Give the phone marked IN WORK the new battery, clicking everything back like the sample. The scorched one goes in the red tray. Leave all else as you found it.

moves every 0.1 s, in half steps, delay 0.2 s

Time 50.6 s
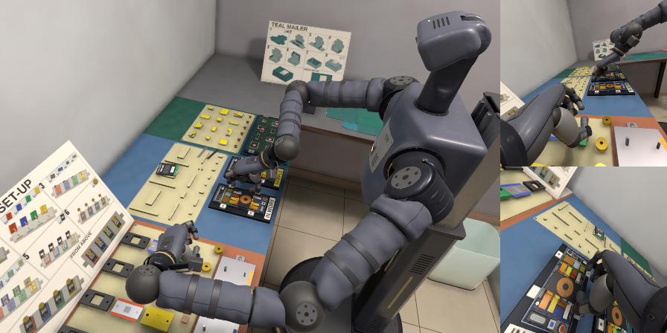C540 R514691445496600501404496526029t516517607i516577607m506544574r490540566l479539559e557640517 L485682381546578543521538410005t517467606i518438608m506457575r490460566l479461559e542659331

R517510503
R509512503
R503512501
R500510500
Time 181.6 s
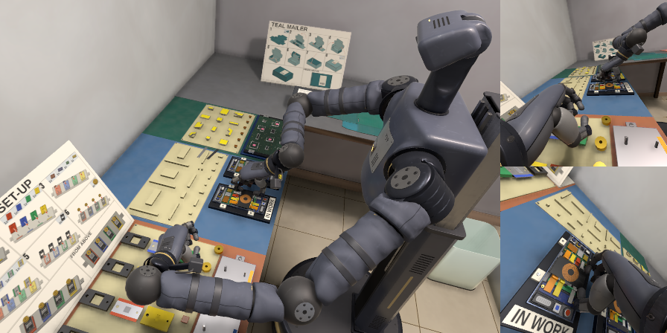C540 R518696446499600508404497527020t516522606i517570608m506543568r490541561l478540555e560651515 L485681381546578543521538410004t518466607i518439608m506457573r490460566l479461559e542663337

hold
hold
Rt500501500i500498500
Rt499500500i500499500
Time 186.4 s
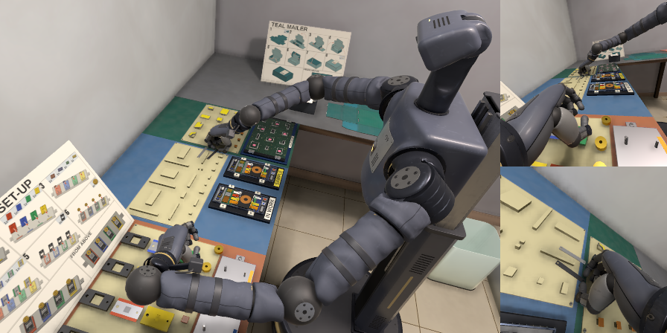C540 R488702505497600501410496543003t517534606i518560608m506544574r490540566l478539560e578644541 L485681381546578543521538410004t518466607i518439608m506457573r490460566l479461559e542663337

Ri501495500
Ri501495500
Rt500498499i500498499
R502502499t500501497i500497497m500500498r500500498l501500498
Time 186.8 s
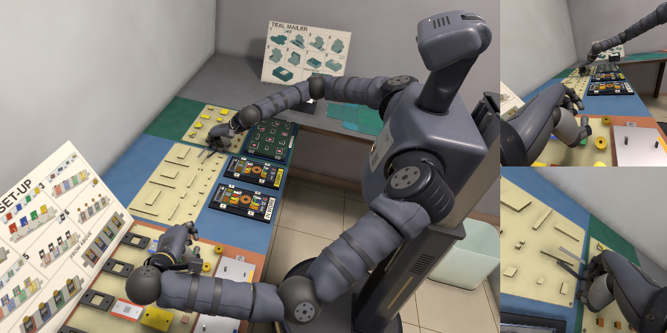C540 R488702505496600501410496543000t517536607i519555609m506544574r490540566l478539560e578644541 L485681381546578543521538410004t518466607i518439608m506457573r490460566l479461559e542663337

Rt501502497m500500497r500500497
Rt501504498i501496498m500500497l501500497
Rm500500497r500500497
Rt500504499m500500497r500500497l500500498
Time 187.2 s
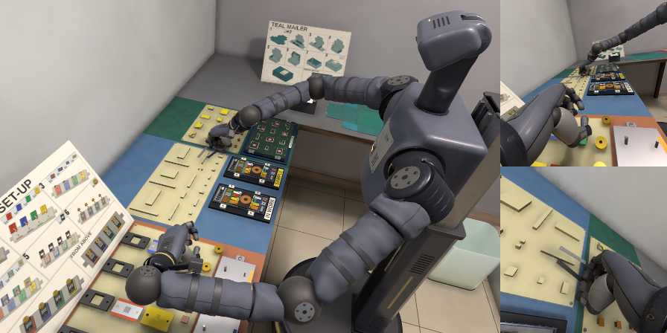C540 R489702504497600501410497543000t518535605i519555607m507544572r490540563l479539558e578644541 L485681381546578543521538410004t518466607i518439608m506457573r490460566l479461559e542663337

Rm500500497r500500497l500500498
Rm500500497r500500497l500500498
R500494500
R500484500m500500497r500501498l500501498
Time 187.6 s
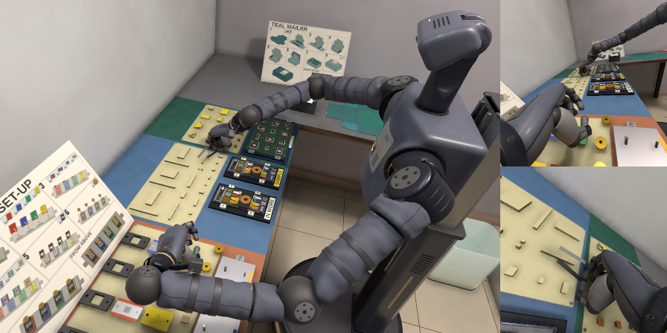C540 R489702504497600501410496543000t518535606i519554608m507544568r490540560l479539555e578644541 L485681381546578543521538410004t518466607i518439608m506457573r490460566l479461559e542663337

R502468499
R504448492
R517448472501496502500m500501499r499501499l500501499e497478507
R536466442502492503500e497488502
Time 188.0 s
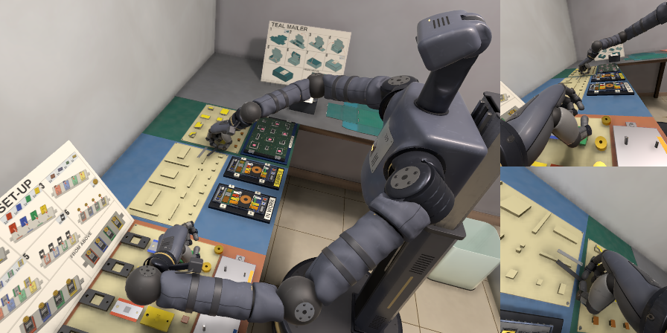C540 R489693503496600501410496543000t518536606i519554608m507544565r490541558l479540553e578641542 L485681381546578543521538410004t518466607i518439608m506457573r490460566l479461559e542663337

R550484423504490502500e494502494
R553494417504490502500e488512486
R553500417502490503500e485514481
R551502418502490503500
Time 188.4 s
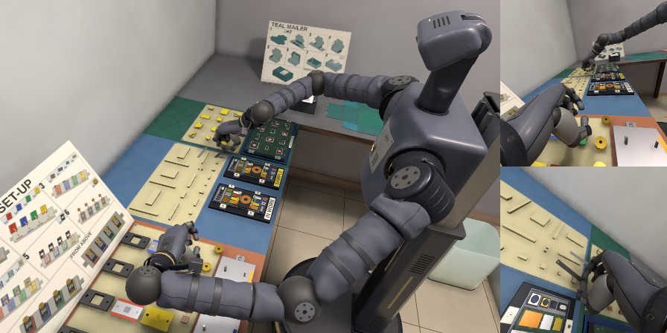C540 R500690486493600504407493536000t518536606i519554608m507545564r490542557l478541552e576641541 L485681381546578543521538410004t518466607i518439608m506457573r490460566l479461559e542663337

R553500417504490502500
R553500417504490502500
R553500417502490503500
R553502417502488503500e470516455
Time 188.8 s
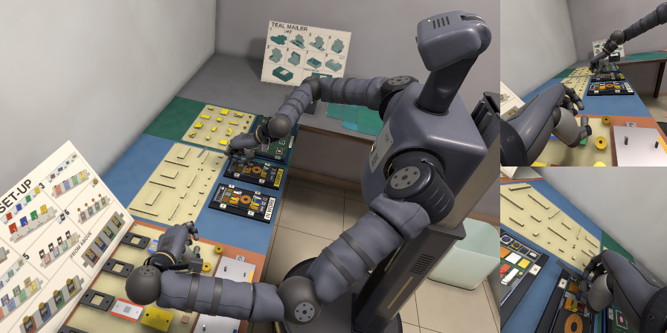C540 R510690470491599505405489529000t518536606i519554608m507545564r490542557l478541552e572645535 L485681381546578543521538410004t518466607i518439608m506457573r490460566l479461559e542663337

R551502418505488504500e466514448
R551500418505490504500e466518441
R548504425502492503500
R539512440501492502500
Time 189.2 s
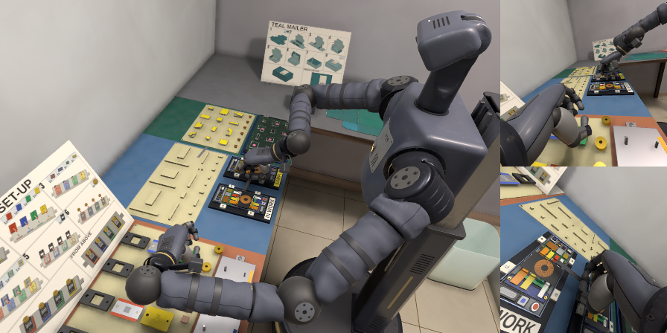C540 R522690452487599507403485521000t518536606i519554608m507545564r490542557l478541552e565649524 L485681381546578543521538410004t518466607i518439608m506457573r490460566l479461559e542663337

R527518461
R512522482502498499500
R502518496
hold
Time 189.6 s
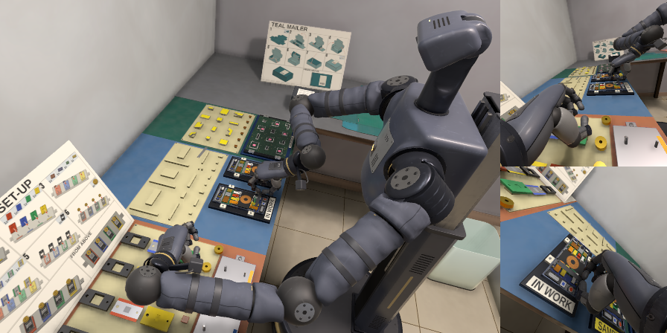C540 R528694443486599508403484517000t518536606i519554608m507545564r490542557l478541552e562654516 L485681381546578543521538410004t518466607i518439608m506457573r490460566l479461559e542663337

hold
hold
R498502501500498500500
R498504501
R499504503503498501500
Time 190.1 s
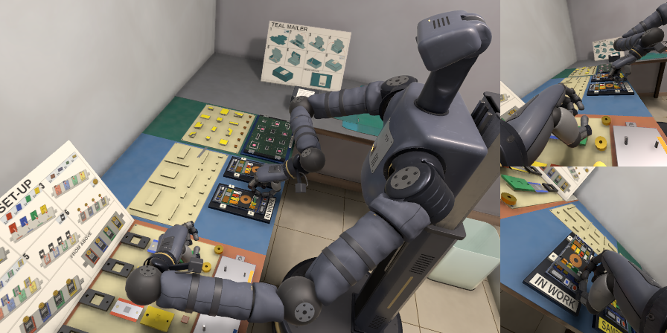C540 R528695443486599508403485517000t518536606i519554608m507545564r490542557l478541552e563654516 L485681381546578543521538410004t518466607i518439608m506457573r490460566l479461559e542663337

R499504503503496501500
R498504501
R498504501502498499500
hold
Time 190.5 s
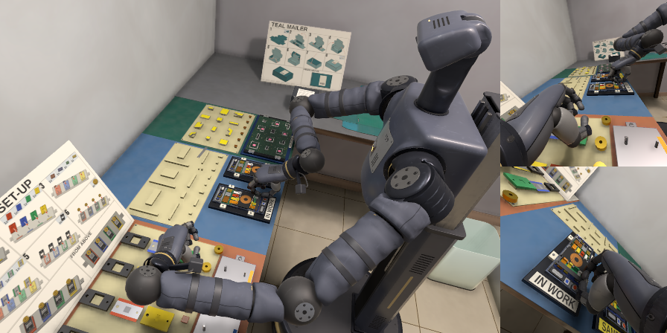C540 R527696443485599509402484514000t518536606i519554608m507545564r490542557l478541552e563654517 L485681381546578543521538410004t518466607i518439608m506457573r490460566l479461559e542663337

hold
R502500499502498499500
R502500499504498499500
R501500497
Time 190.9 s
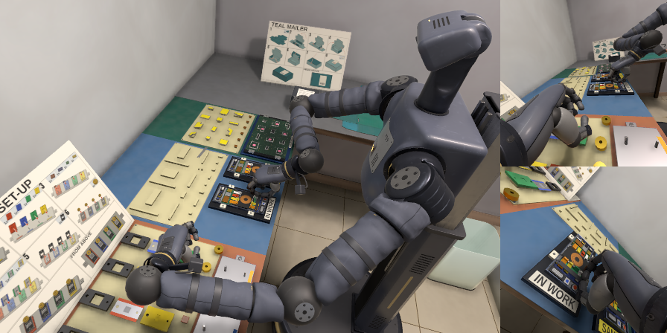C540 R527696443486599510402485513000t518536606i519554608m507545564r490542557l478541552e563654516 L485681381546578543521538410004t518466607i518439608m506457573r490460566l479461559e542663337

R501500497503500501500
R502500499502500499500
hold
hold
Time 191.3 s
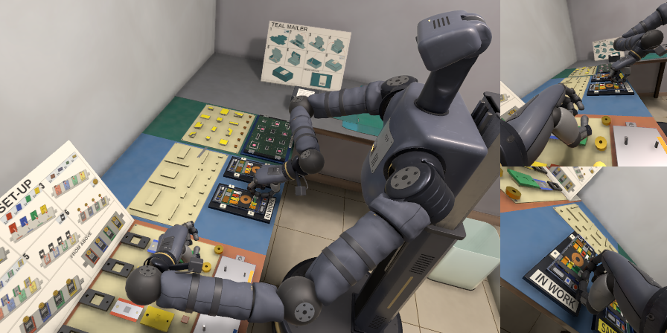C540 R527696443486598512402484512000t518536606i519554608m507545564r490542557l478541552e562654515 L485681381546578543521538410004t518466607i518439608m506457573r490460566l479461559e542663337

Rt500502499i500497498
Rt500501500i500499500
Rt500499500i500501500
Rt500498500i500502500
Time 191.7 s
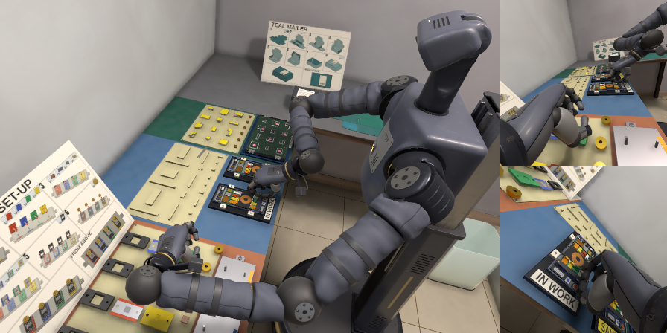C540 R527696443486598512402485512000t518536606i519554608m507545564r490542557l478541552e562654515 L485681381546578543521538410004t518466607i518439608m506457573r490460566l479461559e542663337

Rt500496500i500504500
Rt500495501i500504500
Rt500498500i500504500
Rt500501500
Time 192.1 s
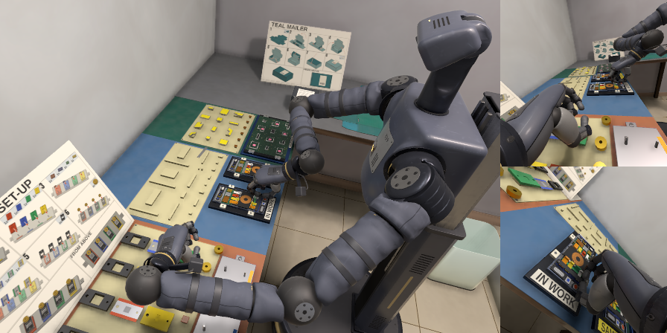C540 R528696443486598512402485512004t518532606i519557608m507545564r490542557l478541552e562654515 L485681381546578543521538410004t518466607i518439608m506457573r490460566l479461559e542663337

Ri499503501
hold
hold
R501498509
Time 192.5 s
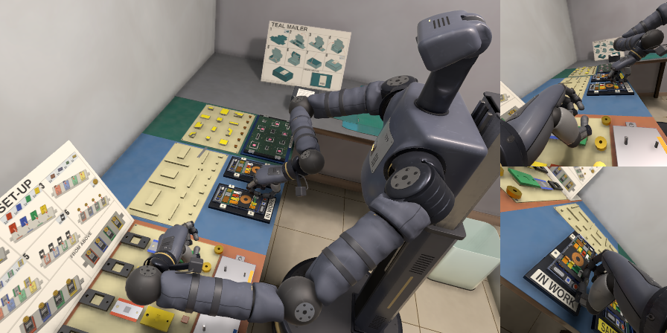C540 R528696443486598512402485512004t518533606i518559608m507545564r490542557l478541552e562654515 L485681381546578543521538410004t518466607i518439608m506457573r490460566l479461559e542663337

R503494519e503488519
R498480526i500502500m500499503r500500502l500500502
R485468532i500501500m500499505r500500504l501498503
R464478551498504497500m500500506r500499503l500499502
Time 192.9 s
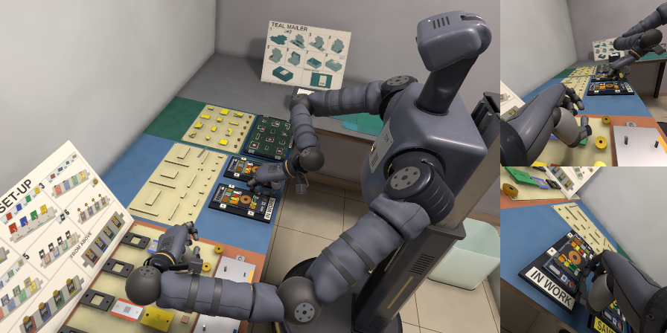C540 R527694447486598512402485512005t518533606i518561608m507544565r490542558l478541553e563651519 L485681381546578543521538410004t518466607i518439608m506457573r490460566l479461559e542663337

R443492569495506496500m500500506r500500502l501498503
R435498579495506496500r500500502l501498503e530472559
R434500581496506498500m500500503r500500502e528470553
R434500578494506499500r500500502l500500502e527476544
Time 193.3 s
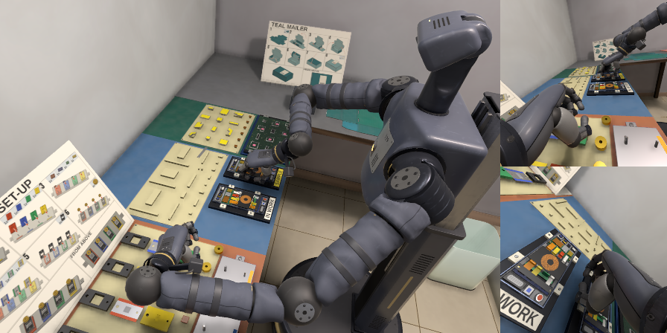C540 R515691463490599510402488517005t518533606i518562608m507544573r490541562l479538557e568646530 L485681381546578543521538410004t518466607i518439608m506457573r490460566l479461559e542663337

R434500578493508497500r500500502e526480538
R434498581495508496500r500500502e520480530
R434498581496506498500l500501501e516480523
R435500579494506499500r500499501
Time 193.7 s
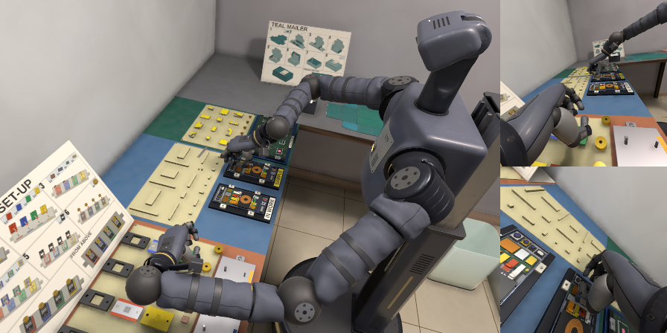C540 R502691478492599507403491522005t518533606i518562608m507544574r490541564l478539559e573641538 L485681381546578543521538410004t518466607i518439608m506457573r490460566l479461559e542663337

R435498579494506499500r500499501
R435498579496508498500
R436502577496508498500
R445516566496506498500
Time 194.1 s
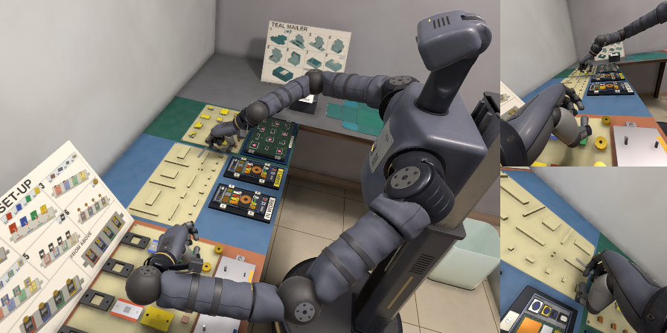C540 R487691495495600503404494527005t518533606i518562608m507544574r490540566l478539559e574638541 L485681381546578543521538410004t518466607i518439608m506457573r490460566l479461559e542663337

R457530551497504499500
R477536527e494508492
R494534506500500500500
R501520497
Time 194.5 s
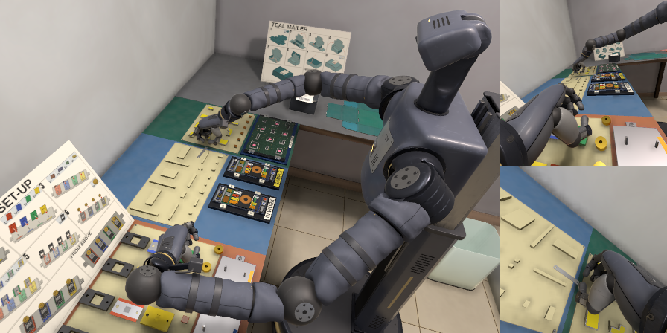C540 R478697507496600501405496530005t518533606i518562608m507544574r490540566l478539559e573639539 L485681381546578543521538410004t518466607i518439608m506457573r490460566l479461559e542663337

hold
hold
R501504502
R501510502
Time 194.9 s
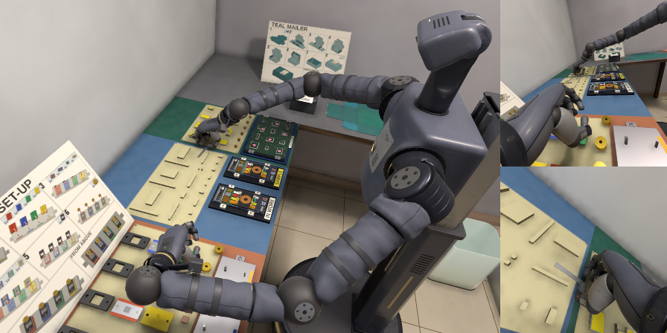C540 R478699506496600501405496530005t518533606i518562608m507544574r490540566l478539559e573640539 L485681381546578543521538410004t518466607i518439608m506457573r490460566l479461559e542663337

R500514500
R499512498500502500500
R500508500
hold
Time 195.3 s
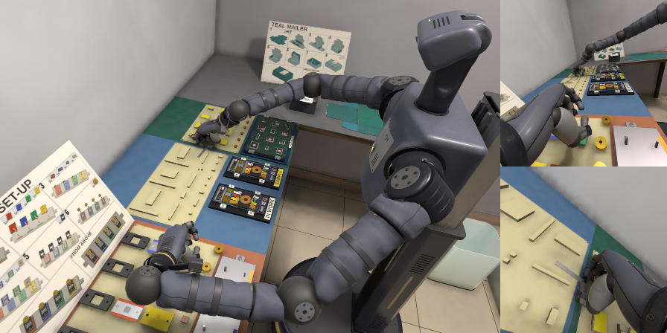C540 R477702506496600501405496531005t518533606i518562608m507544574r490540566l478539559e573641538 L485681381546578543521538410004t518466607i518439608m506457573r490460566l479461559e542663337

hold
Rt499504500i500495500
hold
Ri501495500
Rt500502500i500495500
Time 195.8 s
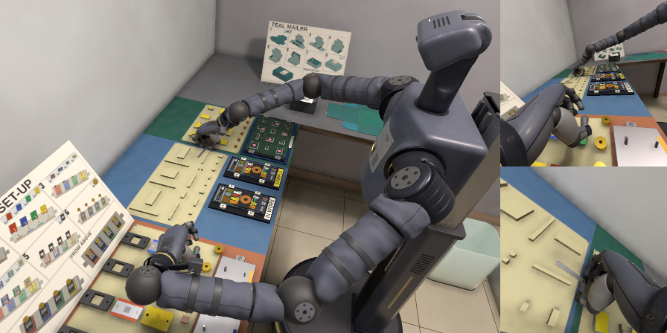C540 R477702506496600501405496531002t517535606i518559608m507544574r490540566l478539559e573641538 L485681381546578543521538410004t518466607i518439608m506457573r490460566l479461559e542663337

Ri500499500
Rt500498499i500499499
R502502499t501500498i501497498m500500498r500500499l501500499
Rt501501498m500500497r500500497l501500497
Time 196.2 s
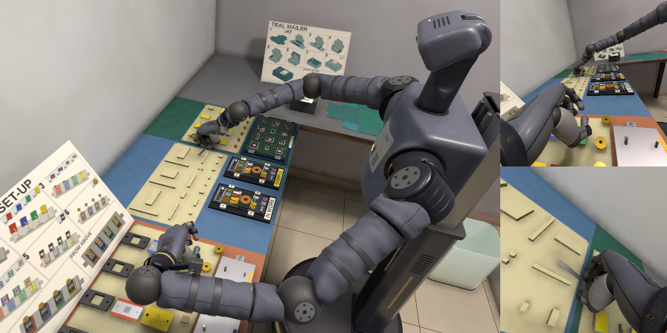C540 R477702506496600501405496531000t517537606i519556608m507544574r490540566l478539559e573641538 L485681381546578543521538410004t518466607i518439608m506457573r490460566l479461559e542663337

Rt501503499i501496499m500500497
Rt500503499m500500497r500500497l501500497
Rm500500497r500500497l500500498
Rm500500497l500500498
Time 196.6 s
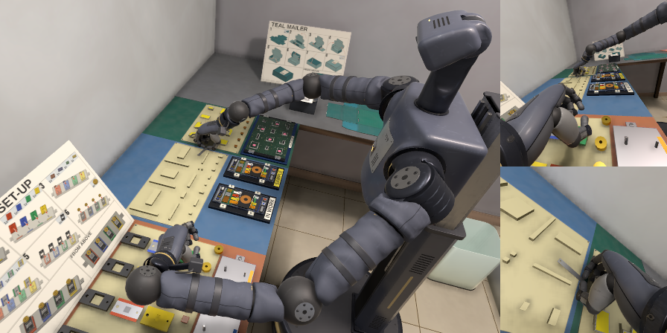C540 R478702506496600501405496531000t518536606i519555608m507544570r490540563l479539556e573641538 L485681381546578543521538410004t518466607i518439608m506457573r490460566l479461559e542663337

Rt500504499m500500497r500500497l500500498
R500494500m500500497r500501498l500501498
R500482500
R502464496
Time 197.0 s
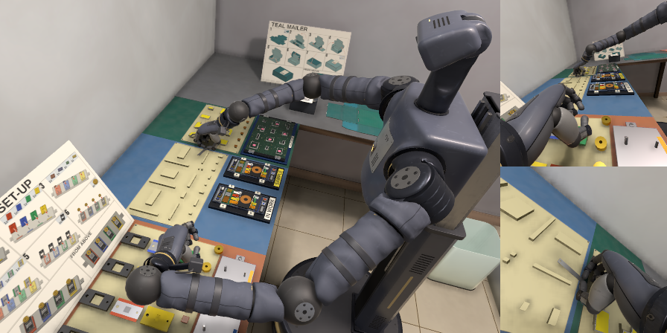C540 R478702506496600501405496531000t518536606i519555608m507544567r490540560l479540554e573641538 L485681381546578543521538410004t518466607i518439608m506457573r490460566l479461559e542663337

R507446488500498500500i500496498m500501499r500501499l500501499
R517448464
R532468436502496499500e491486497
R542488415502494499500r500501499
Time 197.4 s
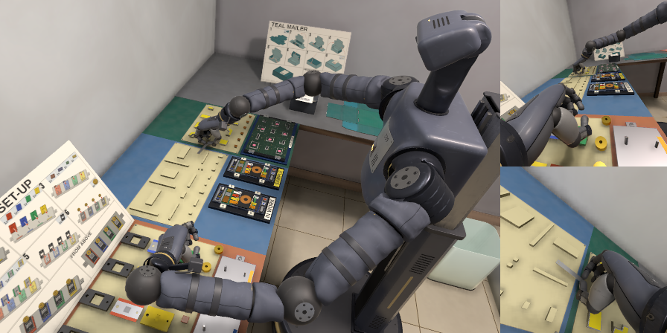C540 R480692503496600501405496530000t518536606i519555608m507545565r490541558l478541553e573638539 L485681381546578543521538410004t518466607i518439608m506457573r490460566l479461559e542663337

R543496409502494499500
R545500410501494497500
R547500411501494497500
R547502411501494497500e476506471
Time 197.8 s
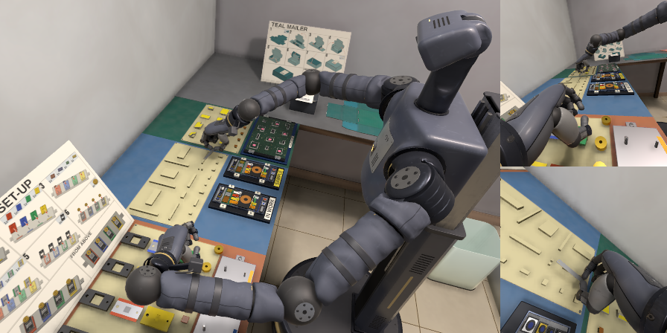C540 R489690483497600502403497526000t518536606i519555608m507545565r490542557l478541552e570639536 L485681381546578543521538410004t518466607i518439608m506457573r490460566l479461559e542663337

R545502410501494497500
R543498409502494499500
R545500410502494499500
R541506417501494497500
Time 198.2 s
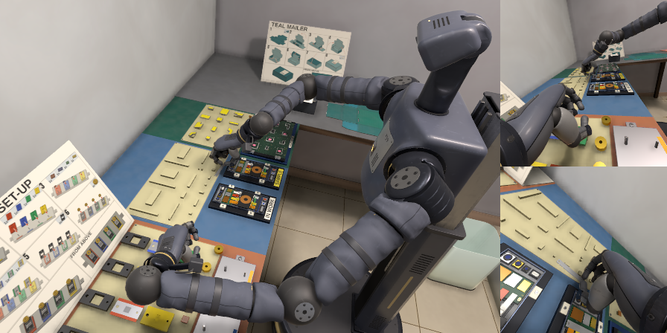C540 R499690463498600503402497521000t518536606i519555608m507545565r490542557l478541552e564641528 L485681381546578543521538410004t518466607i518439608m506457573r490460566l479461559e542663337

R534512432501494497500
R523520456e488510472
R509524482
R501520497
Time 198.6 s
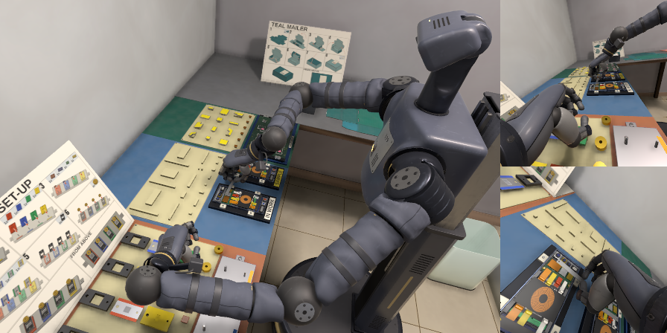C540 R507693448499600504402498518000t518536606i519555608m507545565r490542557l478541552e560644519 L485681380546578543521538410004t518466607i518439608m506457573r490460566l479461559e542663337

R501510502
hold
hold
hold
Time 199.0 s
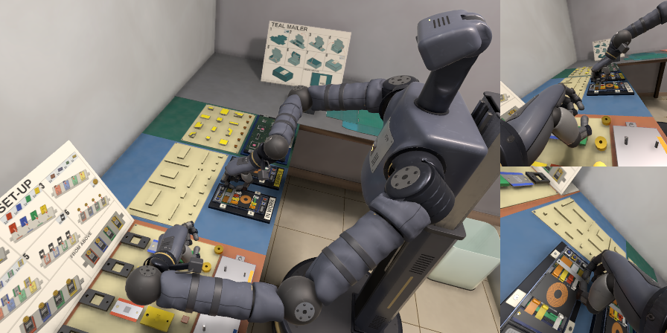C540 R507695448499600503402498518000t518536606i519555608m507545565r490542557l478541552e560646519 L485681381546578543521538410004t518466607i518439608m506457573r490460566l479461559e542663337

hold
R498500501500498500500
R498502501498496501500
R500502500498496501500
R502502499500496500500
R500502500500496500500
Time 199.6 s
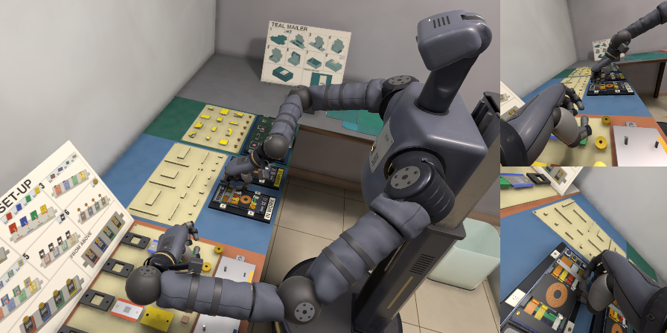C540 R507696448499600503401498516000t518536606i519555608m507545565r490542557l478541552e560646519 L485681381546578543521538410004t518466607i518439608m506457573r490460566l479461559e542663337

R500502500500496500500
R500502500500496500500
R500502500500496500500
hold
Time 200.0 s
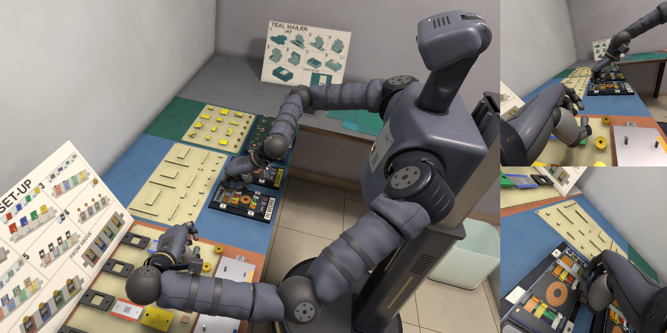C540 R507696448499600503401498513000t518536606i519555608m507545565r490542557l478541552e561646520 L485681381546578543521538410004t518466607i518439608m506457573r490460566l479461559e542663337

R500500500500498500500
hold
hold
R500500500500502500500
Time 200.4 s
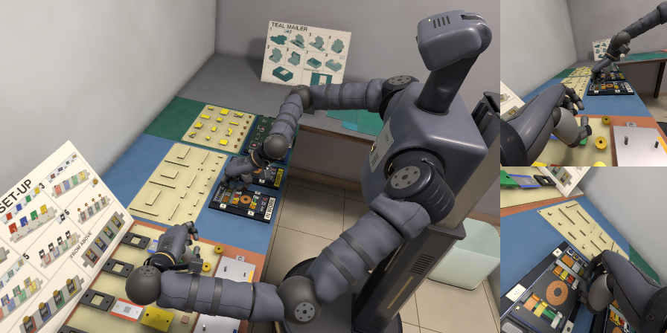C540 R507696448499600503401498511000t518536606i519555608m507545565r490542557l478541552e561646520 L485681381546578543521538410004t518466607i518439608m506457573r490460566l479461559e542663337

R500500500503504501500
hold
R502498499502502499500
R501498502502504499500
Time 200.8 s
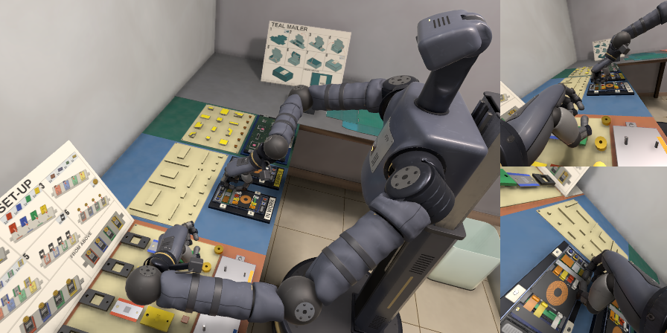C540 R507696448498600504401498512000t518536606i519555608m507545565r490542557l478541552e561646520 L485681381546578543521538410004t518466607i518439608m506457573r490460566l479461559e542663337

R501500502
hold
hold
R500500500
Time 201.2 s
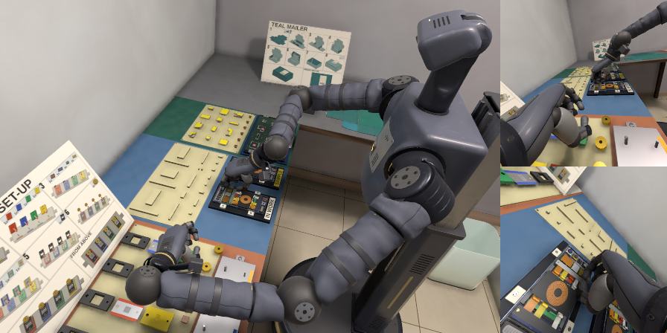C540 R507696448499600505401498514000t518536606i519555608m507545565r490542557l478541552e560646519 L485681381546578543521538410004t518466607i518439608m506457573r490460566l479461559e542663337

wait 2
R500498500
R500496500502502499500
hold
R500498500503502501500
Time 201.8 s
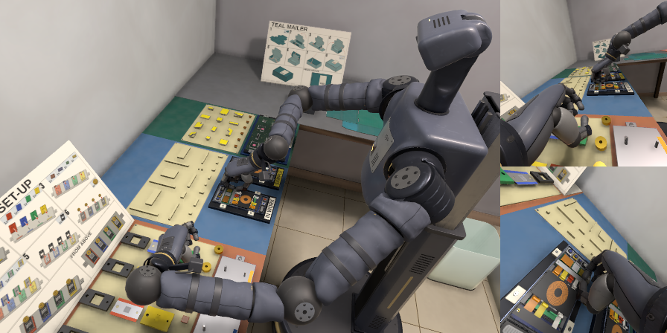C540 R507696448499600505401499515000t518536606i519555608m507545565r490542557l478541552e560646519 L485681381546578543521538410004t518466607i518439608m506457573r490460566l479461559e542663337

R500502500
hold
R500502500
hold
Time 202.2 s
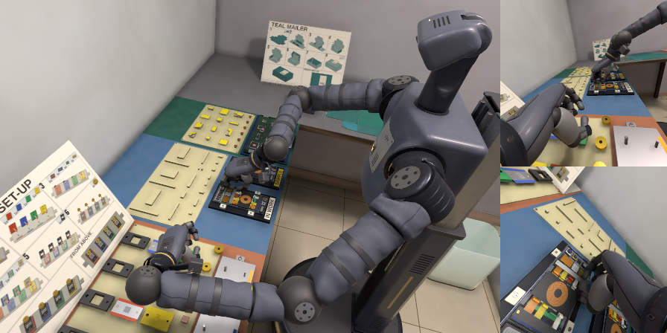C540 R507696448499600507401498516000t518536606i519555608m507545565r490542557l478541552e560646518 L485681381546578543521538410004t518466607i518439608m506457573r490460566l479461559e542663337

hold
Rt500502499
Rt500501499i500499499
Rt500499500i500501500
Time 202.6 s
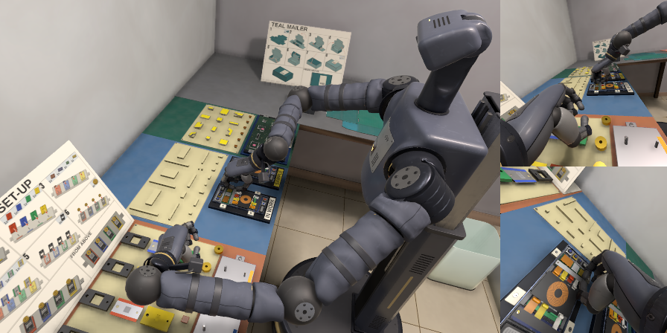C540 R507696448499600506401498516000t518536606i519555608m507545565r490542557l478541552e560646518 L485681381546578543521538410004t518466607i518439608m506457573r490460566l479461559e542663337

Rt500498500i500503500
Rt500496501i499504500
Rt500496500i499504500
Rt500498500i499504500m500499503r500500502l500500502
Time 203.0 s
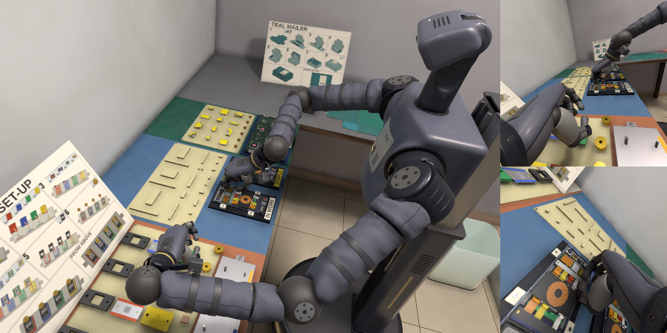C540 R507696448499600506401498516002t518534607i519557608m507545565r490542557l478541552e560646518 L485681381546578543521538410004t518466607i518439608m506457573r490460566l479461559e542663337

Rm500499505r500499504
Rt500501500m500500506l501498503
Rm499500506l500499503
Rm499500502r500500502l500500503
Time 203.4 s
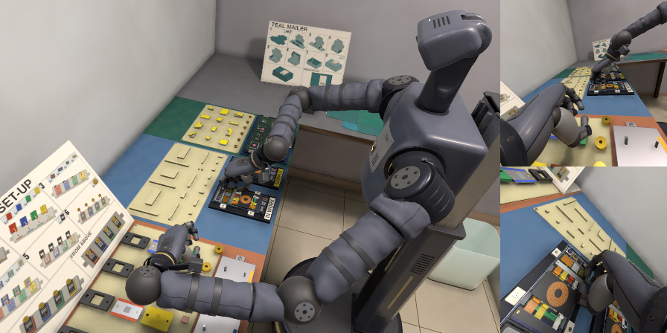C540 R507696448499600506401498516006t518532607i518561608m507544570r490541561l479540555e560646518 L485681381546578543521538410004t518466607i518439608m506457573r490460566l479461559e542663337

Rm500500502l500500503
Rm500500502r500500502
R501500502r500500502
R504498509
R506492516r500500502l501499501
